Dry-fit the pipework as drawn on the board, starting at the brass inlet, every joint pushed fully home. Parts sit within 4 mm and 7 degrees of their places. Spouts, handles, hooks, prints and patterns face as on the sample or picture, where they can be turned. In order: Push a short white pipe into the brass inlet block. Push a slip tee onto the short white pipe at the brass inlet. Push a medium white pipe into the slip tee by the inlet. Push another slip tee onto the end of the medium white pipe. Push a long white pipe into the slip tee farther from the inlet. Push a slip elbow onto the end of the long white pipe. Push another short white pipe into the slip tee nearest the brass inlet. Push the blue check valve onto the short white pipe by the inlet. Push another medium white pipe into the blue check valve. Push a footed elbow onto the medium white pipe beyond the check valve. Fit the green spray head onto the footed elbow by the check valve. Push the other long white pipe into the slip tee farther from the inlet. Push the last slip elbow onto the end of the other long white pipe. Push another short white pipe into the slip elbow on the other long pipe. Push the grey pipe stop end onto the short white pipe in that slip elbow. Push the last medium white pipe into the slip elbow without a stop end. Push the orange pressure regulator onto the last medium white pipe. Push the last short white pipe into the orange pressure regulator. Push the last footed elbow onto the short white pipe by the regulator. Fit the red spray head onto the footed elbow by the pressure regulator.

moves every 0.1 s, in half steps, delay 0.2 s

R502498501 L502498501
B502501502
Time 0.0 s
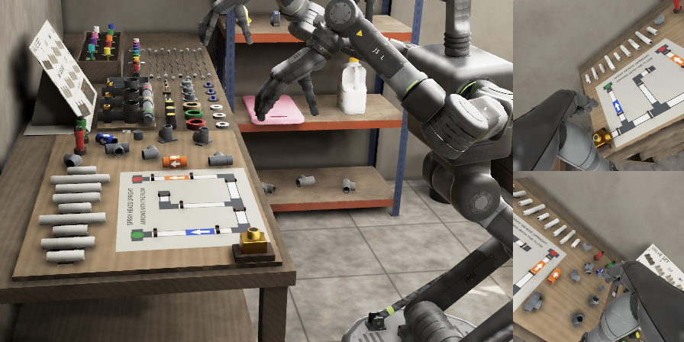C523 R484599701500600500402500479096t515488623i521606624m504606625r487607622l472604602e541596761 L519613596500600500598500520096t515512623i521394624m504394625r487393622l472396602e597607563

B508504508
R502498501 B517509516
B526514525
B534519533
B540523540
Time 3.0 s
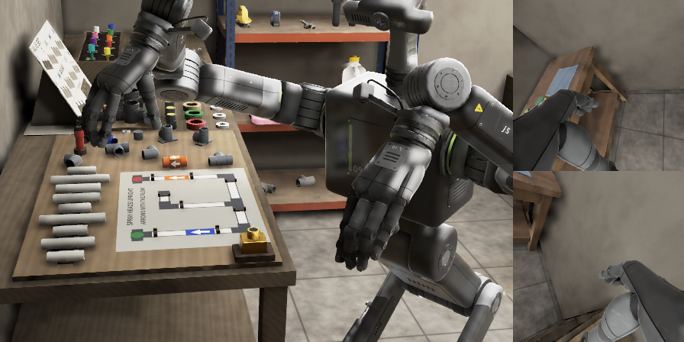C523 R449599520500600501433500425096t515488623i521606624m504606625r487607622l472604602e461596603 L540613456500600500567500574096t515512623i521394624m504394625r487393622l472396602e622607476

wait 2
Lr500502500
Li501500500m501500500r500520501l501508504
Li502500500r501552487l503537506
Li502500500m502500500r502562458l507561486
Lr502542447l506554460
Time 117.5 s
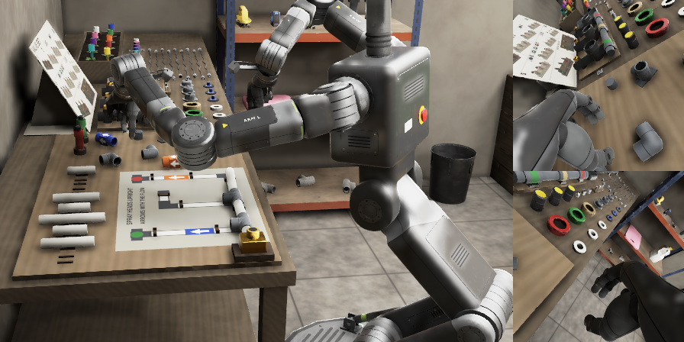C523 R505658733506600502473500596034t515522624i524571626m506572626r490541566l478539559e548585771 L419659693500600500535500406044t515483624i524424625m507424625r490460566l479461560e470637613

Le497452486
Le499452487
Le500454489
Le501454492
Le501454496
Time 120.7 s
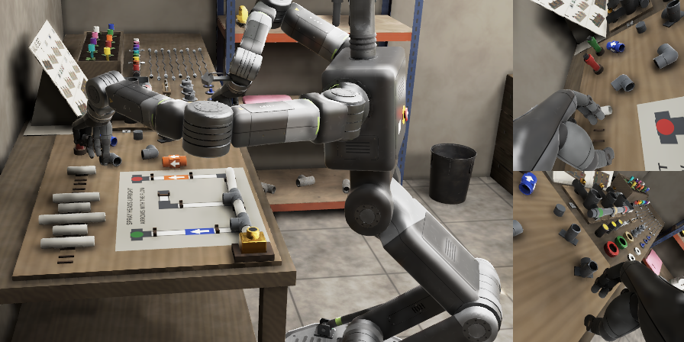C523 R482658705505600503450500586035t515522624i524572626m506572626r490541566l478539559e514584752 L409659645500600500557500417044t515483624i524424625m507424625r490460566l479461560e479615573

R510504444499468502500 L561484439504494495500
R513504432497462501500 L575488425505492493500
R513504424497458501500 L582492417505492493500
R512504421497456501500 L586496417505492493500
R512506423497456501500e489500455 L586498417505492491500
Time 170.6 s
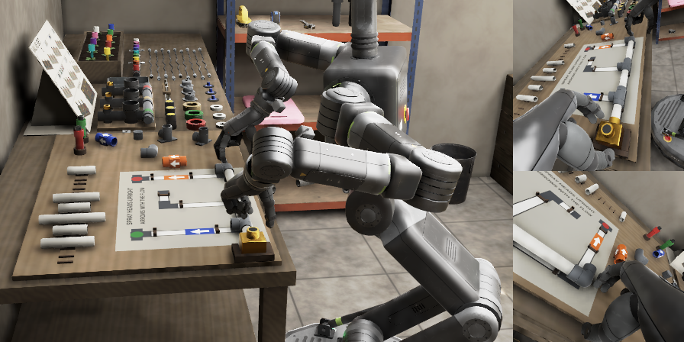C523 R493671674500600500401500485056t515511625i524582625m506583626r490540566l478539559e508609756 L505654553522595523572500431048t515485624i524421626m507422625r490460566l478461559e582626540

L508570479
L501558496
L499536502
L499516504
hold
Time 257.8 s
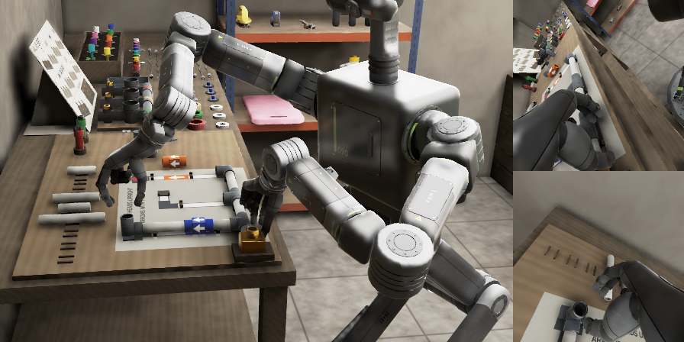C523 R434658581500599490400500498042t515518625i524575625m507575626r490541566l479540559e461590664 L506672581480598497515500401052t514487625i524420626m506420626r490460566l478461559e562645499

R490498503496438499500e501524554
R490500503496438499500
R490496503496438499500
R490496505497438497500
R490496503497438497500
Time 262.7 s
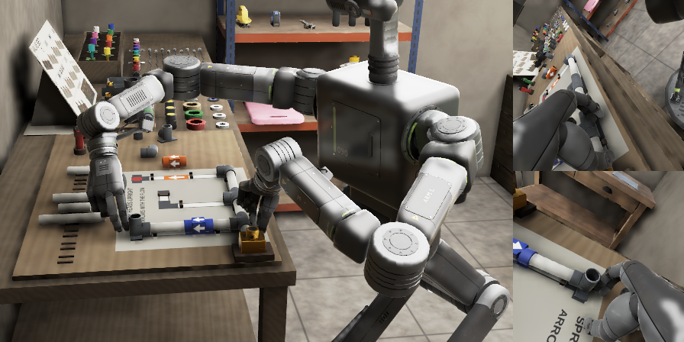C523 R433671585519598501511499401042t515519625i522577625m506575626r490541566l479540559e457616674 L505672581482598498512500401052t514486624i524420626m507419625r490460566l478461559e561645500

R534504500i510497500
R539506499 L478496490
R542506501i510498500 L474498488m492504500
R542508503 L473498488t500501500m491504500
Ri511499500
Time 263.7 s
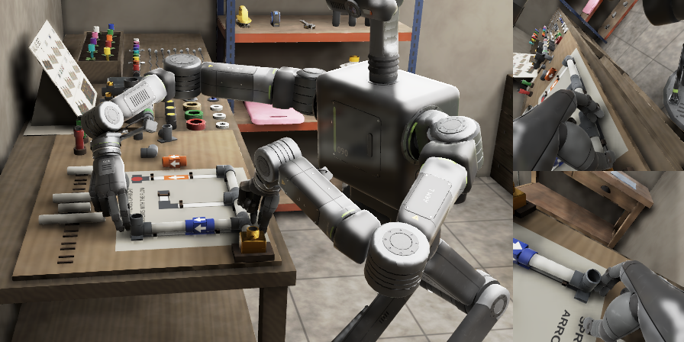C523 R434672585518598500509498400042t515519625i521576625m506575626r490541566l479540559e457616676 L505672581482598499510501401053t515487624i524420626m507419625r490460566l478461559e561645500

R492502493i509499501 L519498494
R493500495i506501501 L516496497
R497496497 L513496500m500504500
Ri500503500 Lm502501500
Ri499503500 Lm507497500
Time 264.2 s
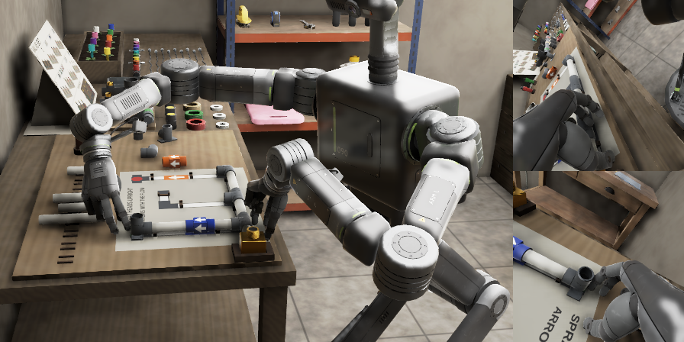C523 R431672584521598502514499401040t515519625i532572626m506575626r490541566l479540559e456618671 L509672580480598497515500401050t514487624i524420626m498423625r490460566l478461559e564645498

R503498499i497503500 Lm507496500
Ri496502500
Ri494501500
Lm501499500
Ri496500500
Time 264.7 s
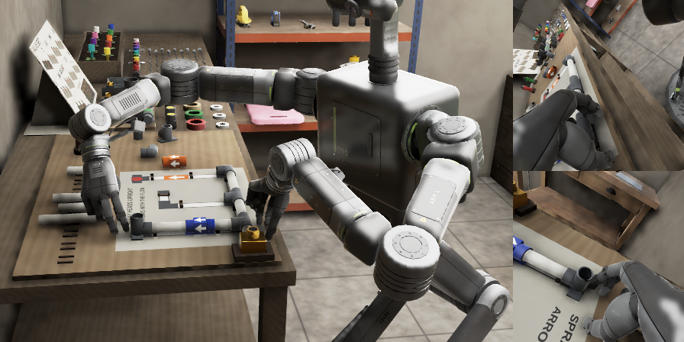C523 R431672584521598503515499401042t515519625i529576626m506575626r490541566l479540559e456618670 L510672580480598497515500401051t514487624i524420626m506420625r490460566l478461559e564645498

L503498499
hold
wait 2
R502490501t500495500i500504500m500505500 L503492499
R502480501t500492500i500507500m500508500 L504486501
R502456501e501474498 L500472511501500498500
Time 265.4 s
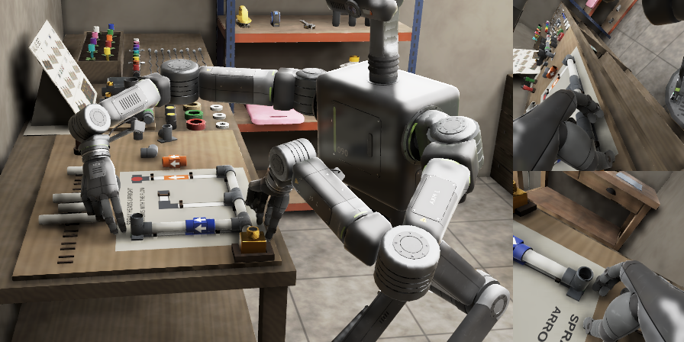C523 R430672584521598503515499401042t515519625i524576626m506575626r490541566l479540559e456618670 L510672580480598497515500401052t514487624i524420626m506420625r490460566l478461559e565645498

R502436505 L497464526501500496500
R497418520499506502500 L490466550501500492500
R488418543501514503500 L484480571500500487500
R477430568501522503500 L481488587502502484500
R470450587501528503500 L479494590504500484500
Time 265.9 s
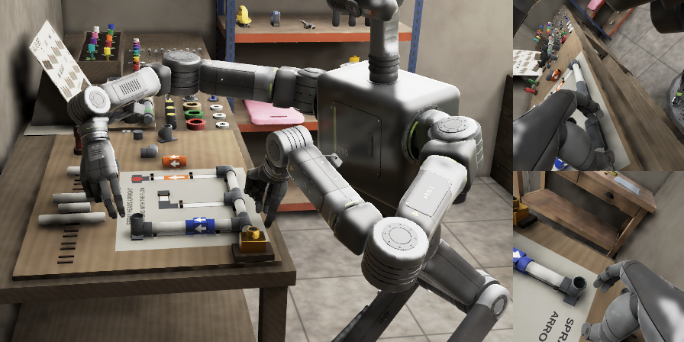C523 R430661585520598502514499401057t515511625i524583626m506583626r490541566l479540559e457612672 L509666585483598498516501401052t514487624i524420626m506420625r490460566l478461559e558642501

R466472596499530504500e525492582 L481502587504500484500
R466484598500532504500e532494585 L483508581503500486500
R467494599500532504500 L488520562502500490500e460504549
R468496597502532505500 L492528538502500494500
R469494595502532505500 L498526516
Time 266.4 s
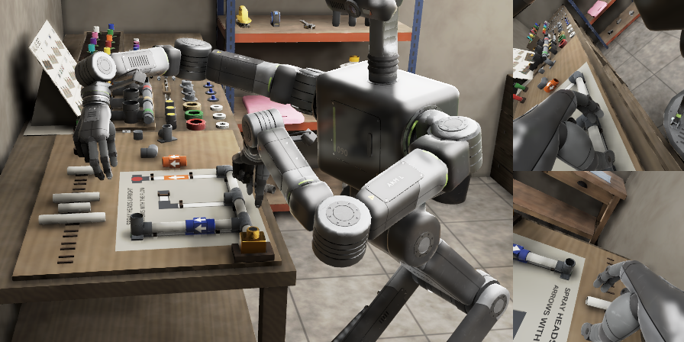C523 R422649607517598498489499401057t515511625i524583626m506583626r490541566l479540559e463608691 L503665608497600500515500401052t514487624i524420626m506420625r490460566l478461559e538641517

R468496597502532505500 L503518503
R466496598502532505500 L503508499
R466498598503532503500
R466498598503530503500
R466496598502530505500
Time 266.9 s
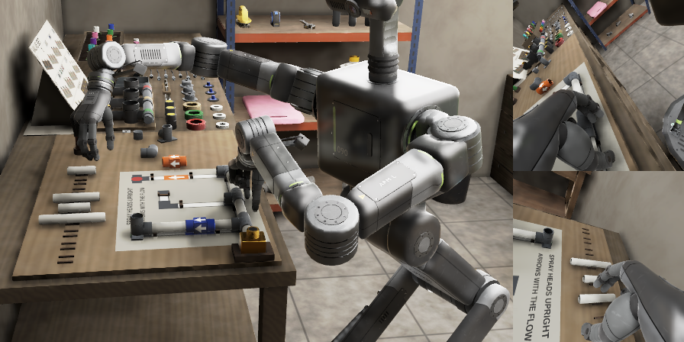C523 R412649632512599494461500408057t515511625i524583626m506583626r490541566l479540559e472611708 L502671613500600500515500401052t514487624i524420626m506420625r490460566l478461559e536643521

R466496596502532505500
R468496597503532503500
R467496599503532503500
R466496596505532504500
R466498596505532504500
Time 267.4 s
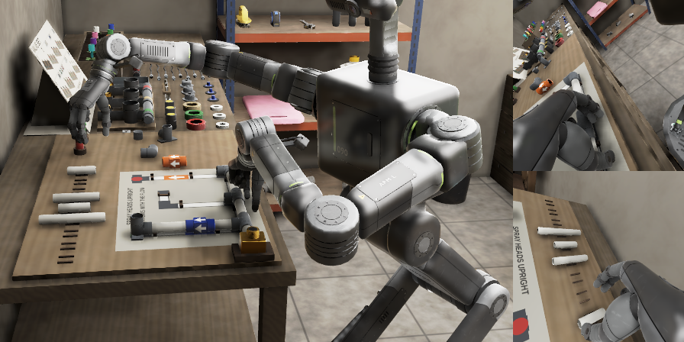C523 R403649658507600494437500423057t515511625i524583626m506583626r490541566l479540559e480615717 L502671613500600500515501401052t514487624i524420626m506420625r490460566l478461559e537643521

R466498596505532504500
R466496596503532503500
R466496596504532501500
R466496596506532502500
R466496596506532502500
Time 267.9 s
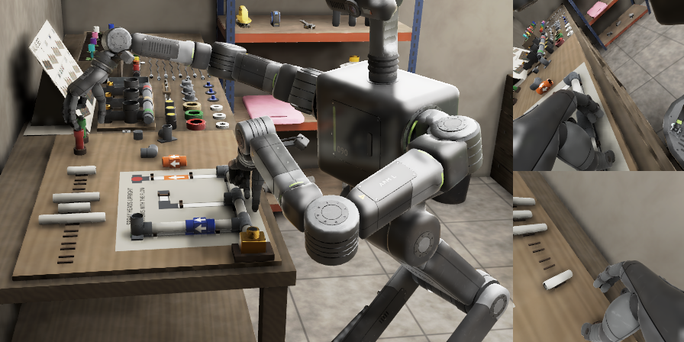C523 R393649684503600495417500444057t515511625i524583626m506583626r490541566l479540559e484617721 L502671613500600501515501401052t514487624i524420626m506420625r490460566l478461559e537643521

R468500593505530504500
R469504589506530502500e489488489 Le496500505
R474508576506526502500
R478508558503520503500
R489512536504512501500
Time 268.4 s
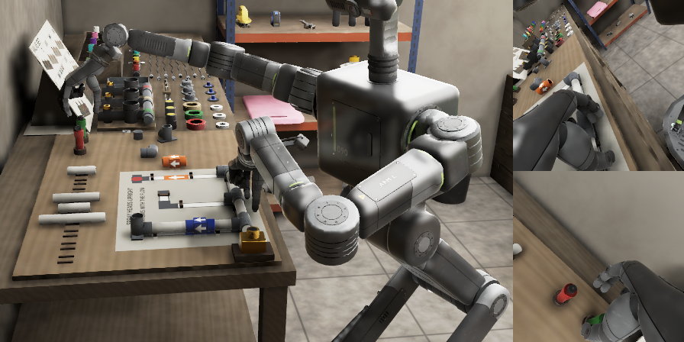C523 R384650709501600498405501469057t515511625i524583626m506583626r490541566l479540559e482616720 L502671613500600500515500401052t514487624i524420626m506420625r490460566l478461559e537643521

R495508519502506501500
R500502506
hold
hold
hold
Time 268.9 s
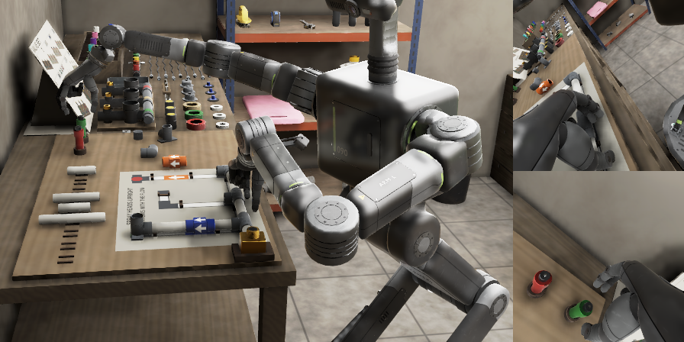C523 R380653718500600500402500479057t515511625i524583626m506583626r490541566l479540559e480615718 L502671613500600501515501401052t514487624i524420626m506420625r490460566l478461559e537643521

hold
R503506497t500507500i500495500m500494500
R505516498500502500500t500513500i500489500m500488500
R505528498t500513500i500488500m500487500
R504530500t500511500i500487500m500487500
R503526499t500511500i500488500m500488500
R503516499t500506500i500493500m500494500
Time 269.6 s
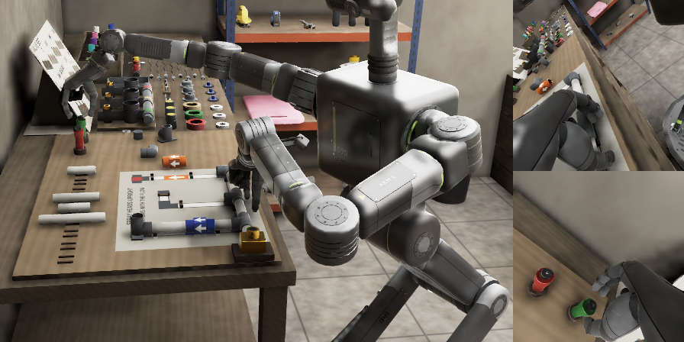C523 R381656718500600500402500480037t515521625i524573626m506573626r490541566l479540559e481616718 L502671613500600500515501401052t514487624i524420626m506420625r490460566l478461559e537643521

R505506498t500501499i500495499m500496499
R504502500t502520493i498489496m499491495r500500498l500500499
Rt505538482i497481492m499483491r500500497l500500497
R503498499t507546475i496477490m499479489
Rt507547474i496475489m499478489r500500497
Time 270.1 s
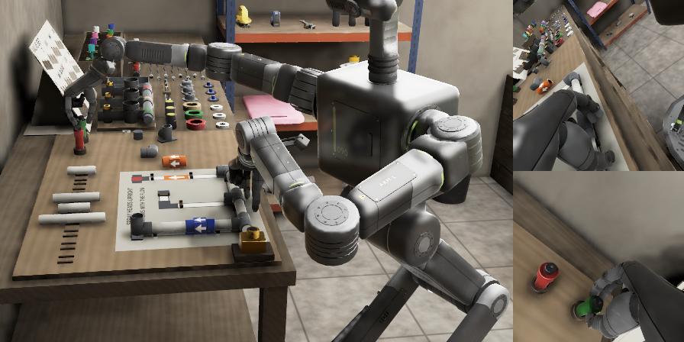C523 R381661718500600500402500480020t515528624i524563626m506562625r490541566l479540559e481617719 L502671613500600501515501401052t514487624i524420626m506420625r490460566l478461559e537643521

Rm498477488r500500497l501501498
Rt507542477i497476490m497479489l501501498
Rt505539480i503477491m500483491r500500497l501501498
R503492499t501535484i504479492m501486493l500500498
R503486499t498531486i501482493m499487493r500501497l500500498
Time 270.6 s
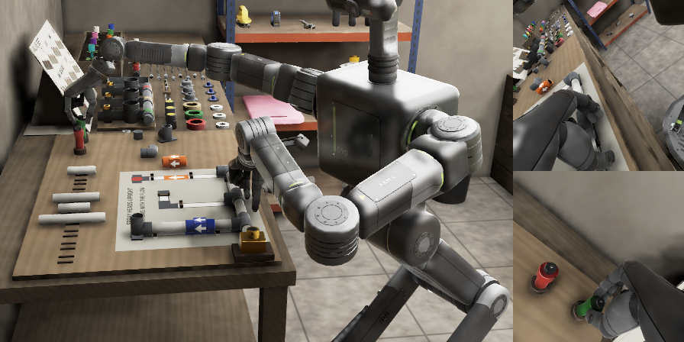C523 R381661718500600500402500480018t518530624i517564625m504561625r490541561l479540555e481617719 L502671613500600500515501401052t514487624i524420626m506420625r490460566l478461559e537643521

R503478499t497527489i499484494m501489495l500500498
R503472497t499524491i497486495m501490496r500501497l500501498
R503474497t501522492r500501498
R503474497
R505456498r500501499
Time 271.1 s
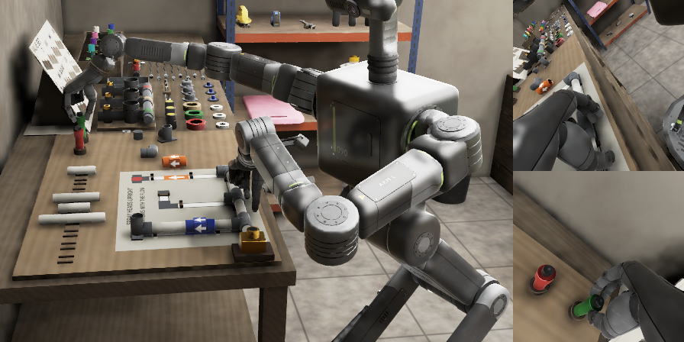C523 R381658718500600500402500480018t513530623i524564625m506562625r490541558l478541552e481616719 L502671613500600500515500401052t514487624i524420626m506420625r490460566l478461559e537643521

R505434491500498500500m499489495r500501499
R516424470500494500500t503520493i498488496m499490496
R528426442500488500500t503522492i498487495m500490495
R538444420500482500500t503523492i497486495m500489495
R544462405500480500500t504528489i497484494m500487494 L503498499
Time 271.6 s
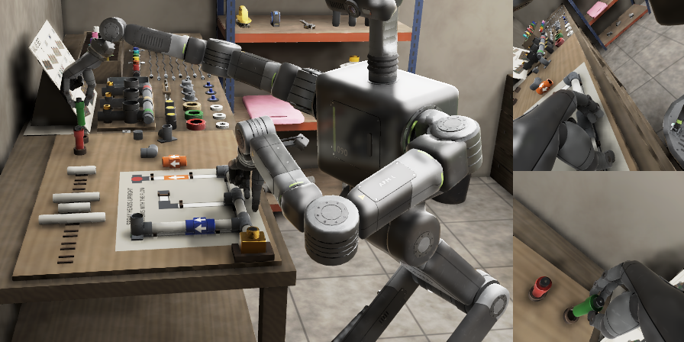C523 R381645715500600500402500478018t513530624i524564625m505562625r490543556l478541551e480614718 L502671613500600500515500401052t514487624i524420626m506420625r490460566l478461559e537643521

R547480396500478500500t505534485i496481493m499484493
R548490394500476500500t506539481i496478491m499482491
R549496392498476499500
R550498395499478497500
R550498395501478498500t506536483
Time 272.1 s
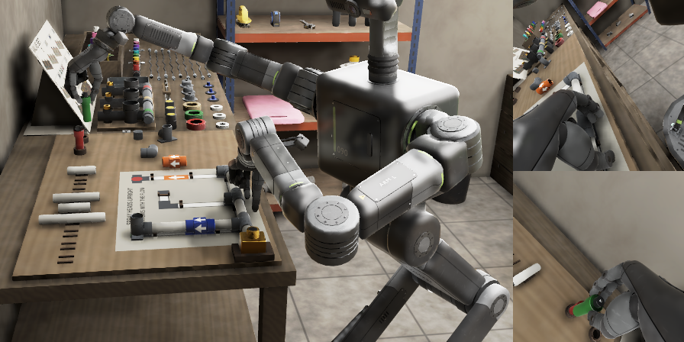C523 R392637691499600500408500461017t513530623i524563625m505562625r490543556l478541551e484615721 L502671613500600500515501401052t514487624i524420626m506420625r490460566l478461559e537643521

R549496392500476500500t506534484i496480492m502484492
R549498392498476499500t506533485m502485493e491488490
R548498394498476499500t506531487i497481493m501486494e488484487 Le499496502
R547498396500478500500t505530488i497482494m500486494e484484481
R548498394500478500500t504529489m500487494e479486477
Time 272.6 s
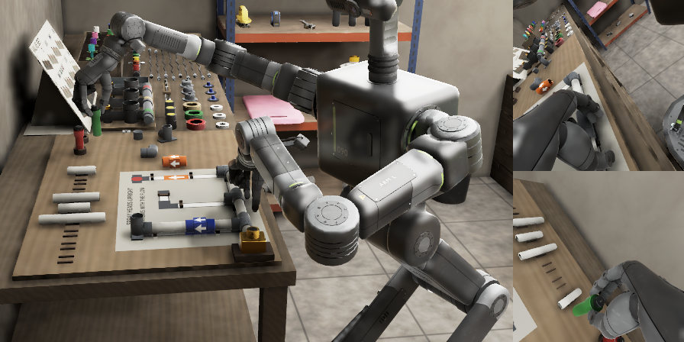C523 R404637664500600500418500443017t514530623i524563625m506562625r490543556l478541551e483615720 L502671613500600500515500401052t514487624i524420626m506420625r490460566l478461559e537643521

R548496394498478499500t504527490i496483494m500488495e474482471
R548496394498476499500t503525491i496484494m499489495e475478469
R548498394500476500500t503523492i496486495m499490496
R548496394500478500500t503522492i497486495m499491496
R549498397500478500500t503523492m500490496
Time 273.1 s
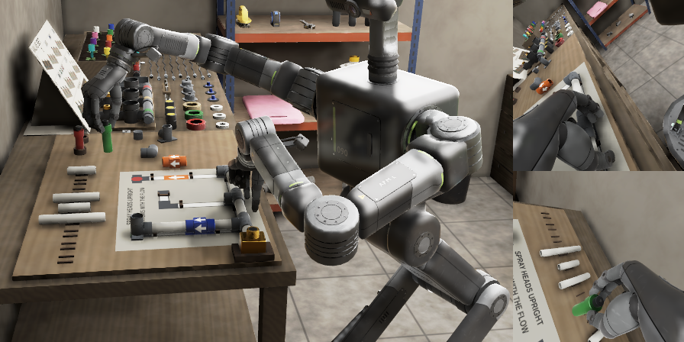C523 R416637637500600500431501428018t514530624i525563626m506562625r490543556l478541551e477610714 L502671613500600501515501401052t514487624i524420626m506420625r490460566l478461559e536643521

R549498397497478501500t504526490i497484494m500489495
R548498394498476499500t504529488i497482493m500487494e470474444
R548496394500476500500t504530488
R547496396500478500500i496481493
R549502397499478502500
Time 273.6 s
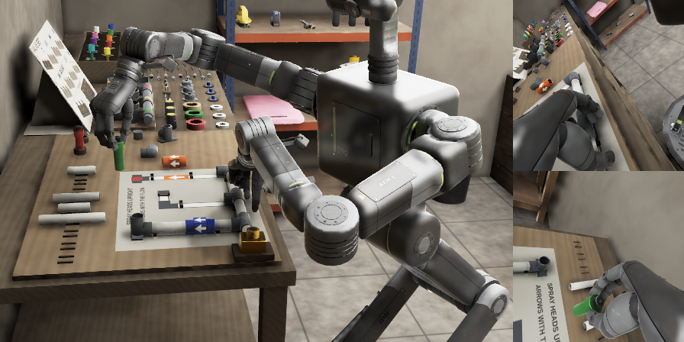C523 R427637609500600500447500415018t514530624i524563626m506562625r490543556l478541551e469604701 L502671613500600500515500401052t514487624i524420626m506420625r490460566l478461559e536643521

R547504398497478501500e476484427
R543512407498480499500e480486428
R530528437500486500500
R519544466
R509540488t505529488i498482493m500488494
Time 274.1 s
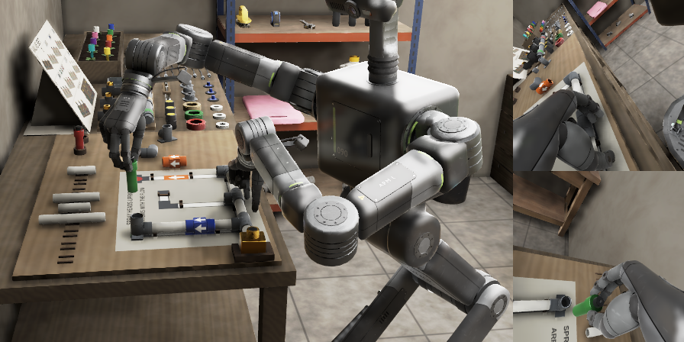C523 R439639583500600500465501406018t514530624i523564626m506562625r490543556l478541551e462599682 L502671613500600501515501401052t514487624i524420626m506420625r490460566l478461559e536643521

R503524497
R502508501
hold
hold
hold
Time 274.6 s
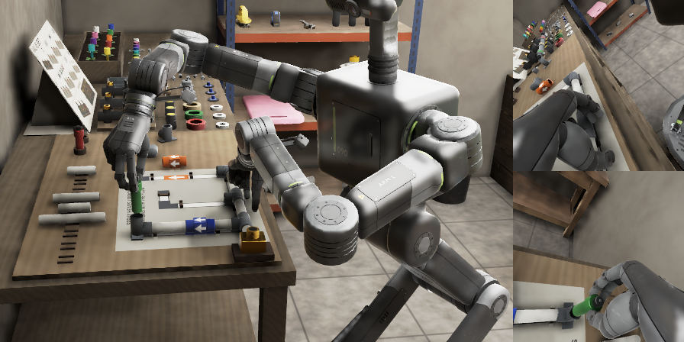C523 R441647578500600501468501405017t515530624i525563625m506562625r490543556l478541551e460601678 L502671613500600500515500401052t514487624i524420626m506420625r490460566l478461559e536643521

R504502501497498501500
R503506503495498502500
R502506505495498502500
R503504503497500503500t504528489m500488495
R504502501
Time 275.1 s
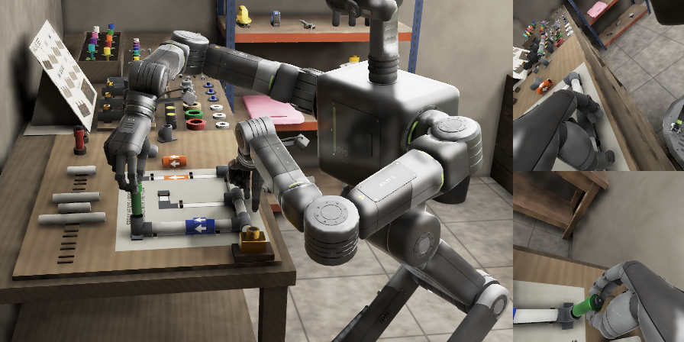C523 R441648579499600498469498405017t515530624i525563625m506562625r490543556l478541551e460602680 L502671613500600501515501401052t514487624i524420626m506420625r490460566l478461559e536643521

R502502501499500502500
R502502501
R502506501t504527490m499489495
R503510499t505526490
R503514499
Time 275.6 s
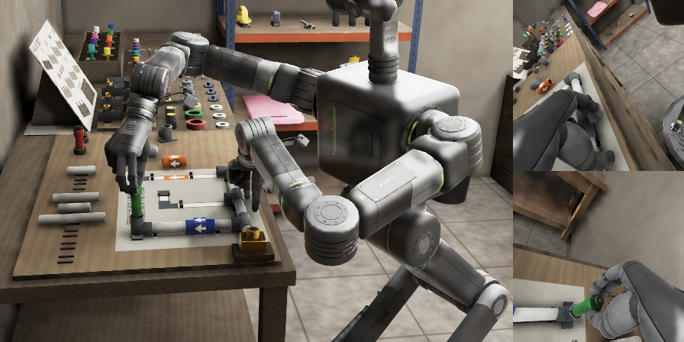C523 R440649579498600497469496405018t515530624i525563625m507562625r490543556l478541551e460603681 L502671613500600501515501401052t514487624i524420626m506420625r490460566l478461559e536643521

R504518500m500490496
R504524500t505527489m500489495
R502530501t505529489i495482493
R502536501t505531488i495481493m499488495
R502546501t504534485i496482493m499484493
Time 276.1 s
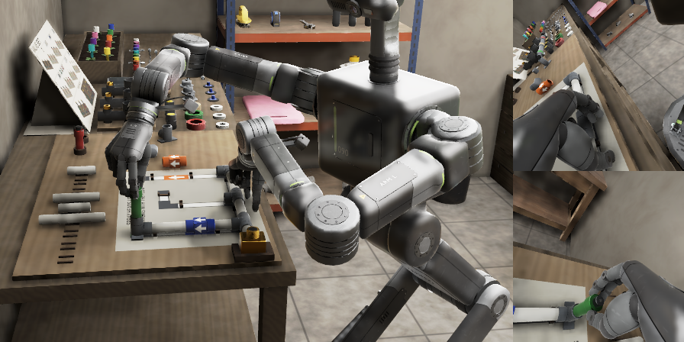C523 R441651579497600496469495405017t515530624i525563625m506561624r490543556l478541551e460604681 L503671613500600500515500401052t514487624i524420626m506420625r490460566l478461559e536643521

R504554501t505536483i497480492m499483492
R502550501t505537483e498508499
R502542501t506537482e499504497
Rt506538481i496479491m500483491e498508499
R502536501i496479492
